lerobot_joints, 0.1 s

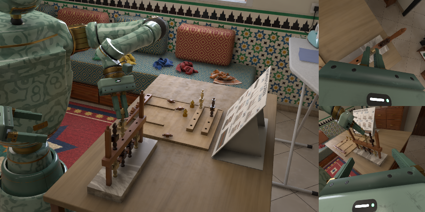R joints 87 76 -81 131 -69 27 -42, 462 -158 264, 36 88 -33, 93 -38 0, 110. L joints 115 44 -98 127 -136 82 46, 514 96 233, 54 -20 -82, -34 -94 0, 13. Torso joints 280. Base. Camera 1219 -505 752, -60 66 -46, 72 69 6
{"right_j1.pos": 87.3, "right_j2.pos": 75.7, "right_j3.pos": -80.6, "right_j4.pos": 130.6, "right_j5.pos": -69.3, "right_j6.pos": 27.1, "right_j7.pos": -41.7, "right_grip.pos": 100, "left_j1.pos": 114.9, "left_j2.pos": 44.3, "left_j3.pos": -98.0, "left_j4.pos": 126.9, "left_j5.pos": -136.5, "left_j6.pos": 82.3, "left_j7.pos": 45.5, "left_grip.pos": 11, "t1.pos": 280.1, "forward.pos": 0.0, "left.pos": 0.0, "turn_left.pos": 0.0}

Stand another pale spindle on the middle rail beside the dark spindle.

{"right_j1.pos": 87.4, "right_j2.pos": 75.7, "right_j3.pos": -80.7, "right_j4.pos": 130.6, "right_j5.pos": -69.4, "right_j6.pos": 27.0, "right_j7.pos": -41.6, "right_grip.pos": 100, "left_j1.pos": 114.6, "left_j2.pos": 44.8, "left_j3.pos": -98.0, "left_j4.pos": 127.0, "left_j5.pos": -136.0, "left_j6.pos": 81.5, "left_j7.pos": 44.4, "left_grip.pos": 0, "t1.pos": 280.1, "forward.pos": 0.0, "left.pos": 0.0, "turn_left.pos": 0.0}
